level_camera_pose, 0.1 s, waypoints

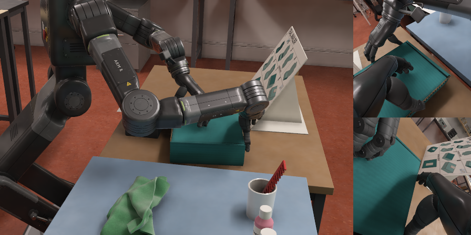R 230 648 1246, 11 99 10, 8 -10 99, 96, tips 14 -22 118, 21 117 118, 4 116 119, -13 118 115, -28 114 95. L 44 598 1255, -22 91 -35, -92 -8 37, 79, tips 14 0 125, 21 -94 126, 4 -94 126, -14 -103 121, -27 -94 107. Base. Camera 1468, 1 43 90, 100 -3 0
R557662561511599510508490599096t500500500i500500500m500500500r500500500l500500500 L511650564478591465408492537079t500500500i500500500m500500500r500500500l500500500 B500500500

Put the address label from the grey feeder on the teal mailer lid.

R557662561511599509508490599096t501502500l501499500 L511647564478591465408492537079t500499500i500499500m500501500r502507501l500499500
